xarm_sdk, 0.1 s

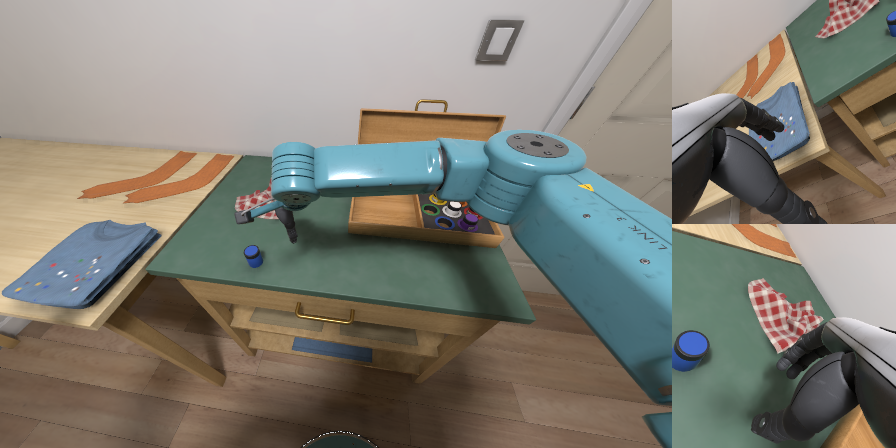R 559 52 104, 0 0 -100, 97 25 0, 54, tips 15 12 125, 21 81 126, 4 81 125. L 312 474 200, 0 0 -100, -100 0 0, 96, tips 15 12 123, 21 -106 124, 4 -106 125. Base. Head -7 45. Camera 190 -10 469, 71 -9 -70, -12 -99 0
right.set_servo_cartesian([558.7, 52.0, 103.5, -179.7, 0.0, 104.3])
right.set_gripper_position(479)
right.move_thumb(15.4, 12.4, 124.7)
right.move_index(20.7, 81.5, 125.9)
right.move_middle(4.3, 81.4, 125.5)
left.set_servo_cartesian([311.8, 473.9, 200.0, 180.0, 0.1, -90.0])
left.set_gripper_position(850)
left.move_thumb(15.2, 12.0, 123.1)
left.move_index(21.2, -105.6, 124.2)
left.move_middle(4.1, -106.2, 125.3)
base.move(0.0, 0.0, 0.0)
head.move(-7.0, 44.7)

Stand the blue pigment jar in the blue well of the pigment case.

right.set_servo_cartesian([552.7, 103.7, 102.8, -180.0, -0.1, 107.3])
right.set_gripper_position(478)
right.move_thumb(15.5, 12.1, 124.7)
right.move_index(20.7, 81.7, 125.9)
right.move_middle(4.5, 81.8, 125.4)
left.set_servo_cartesian([311.8, 474.0, 199.8, 180.0, 0.0, -90.0])
head.move(-6.8, 44.7)
